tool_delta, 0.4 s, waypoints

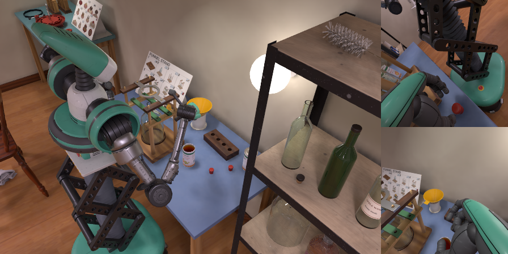R -31 946 1157, -42 81 40, 68 -1 73, 24, tips 16 20 107, 17 74 108, 6 44 74, -10 40 66, -21 40 60. L -446 1247 1441, -1 100 -1, -38 1 93, 42, tips 15 -18 125, 24 -75 125, 6 -76 125, -10 -40 67, -22 -39 60. Base. Camera 2045, 0 66 75, 100 -1 0

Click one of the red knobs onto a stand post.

R500500500500500500499t500500500i499500500m500500500r500500500l500500500 L500500511500500501501t500500499i500500500m500500500r500500500l500500500 B500500500
